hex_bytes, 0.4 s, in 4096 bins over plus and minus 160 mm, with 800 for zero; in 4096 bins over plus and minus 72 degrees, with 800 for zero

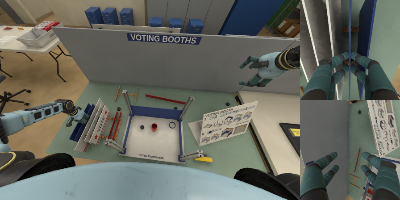R 425 302 335, 11 85 52, -6 52 -85, 56, tips 19 -37 131, 19 36 131, -19 36 131, -19 -36 131. L -491 710 292, 0 100 0, -99 0 11, 0, tips 18 6 130, 19 -8 131, -19 -7 131, -19 6 131. Base. Camera 843, 0 83 56, 100 0 0

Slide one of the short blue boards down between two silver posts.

8008008008008008007DA8008008008008008008008008008008008008008036E4800800800FF48007D37DC8008327C58008297BC8007CC7BC800800800
